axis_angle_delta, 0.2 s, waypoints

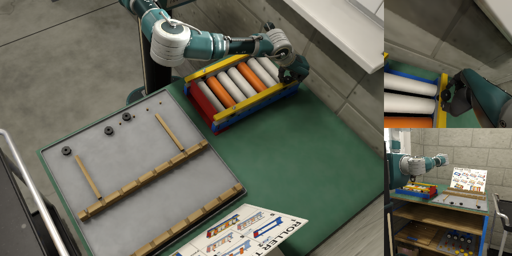R 514 213 111, -1 1 -100, 30 95 1, 19, tips 12 23 124, 15 71 126, 6 44 65, -10 42 57, -22 41 52. Base. Camera 972 -500 1013, -42 30 -86, 50 86 5

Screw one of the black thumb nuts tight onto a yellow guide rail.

position: 0.1 -0.1 0.0; rotation: 0.02 -0.03 1.00 19.5; gripper: 1.9; thumb: 0.2 0.0 0.1; index: 0.0 0.0 0.0; middle: 0.0 0.0 0.7; ring: 0.0 -0.1 0.6; little: 0.1 -0.2 0.5
base: 0.0 0.0 0.0
